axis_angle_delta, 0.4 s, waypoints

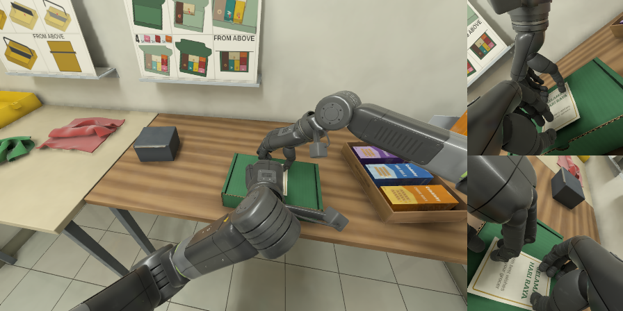R 564 -15 75, 7 -1 -100, 22 98 1, 31, tips 15 24 124, 21 70 125, 4 70 125, -12 70 121, -28 73 109. L 470 -3 86, 37 1 -93, -93 -3 -37, 10, tips 15 -36 123, 22 -60 124, 4 -62 125, -13 -61 121, -28 -62 109. Base. Head 11 34. Camera 159 15 475, 72 16 -67, 18 -98 -3

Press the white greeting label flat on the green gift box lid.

right position: 0.0 0.0 -0.3; rotation: -0.98 0.20 0.06 0.4; gripper: 3.3; thumb: 0.0 0.0 0.0; index: 0.0 0.2 0.0; middle: 0.0 0.0 0.0; ring: 0.0 0.0 0.0; little: 0.0 0.0 0.0
left position: 2.0 7.9 2.6; rotation: 0.02 0.21 -0.98 16.2; gripper: 1.4; thumb: 0.0 0.4 0.1; index: -0.1 -0.1 0.1; ring: 0.0 -0.2 0.0; little: 0.0 -0.3 0.0
base: 0.0 0.0 0.0
